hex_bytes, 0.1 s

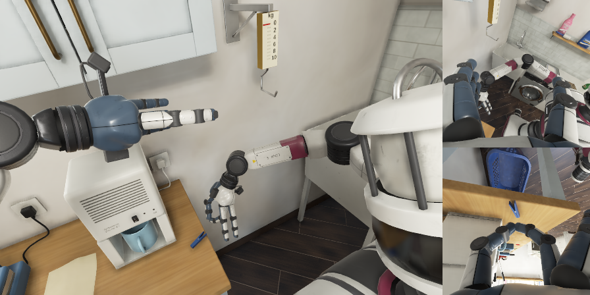R -110 666 502, -48 83 -27, 62 11 -77, 0, tips 0 -9 142, 23 104 128, 0 4 143, -23 103 129. L -90 173 351, 73 28 62, 68 -27 -68, 126, tips 0 76 145, 23 -74 147, 0 -74 147, -23 -74 147. Camera 754, -6 58 81, 99 11 0

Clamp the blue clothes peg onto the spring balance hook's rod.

7FE7FB8078008007FFF868007238528008008008009328688007ED8078008007FE801800800000800800800800800800800800800800800800
